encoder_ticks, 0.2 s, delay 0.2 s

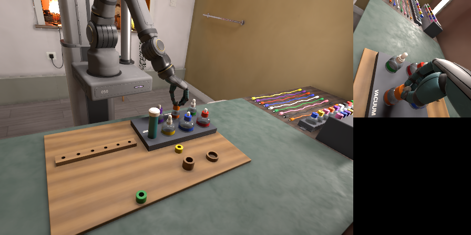R joints -5 12 9 134 83 19 -112, 404 159 841, 0 0 -100, 67 75 1, 9, tips 13 28 105, 18 49 105, 4 50 105. Torso joints 496. Base. Camera 919 -292 1177, -64 57 -51, 60 79 13
1987,2188,2148,3568,2991,2259,774,9,13,28,105,18,49,105,4,50,105,496,0,0,2048

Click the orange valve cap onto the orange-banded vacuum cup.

1998,2227,2158,3567,3088,2251,664,0,13,36,102,17,44,104,4,48,104,495,0,0,2048
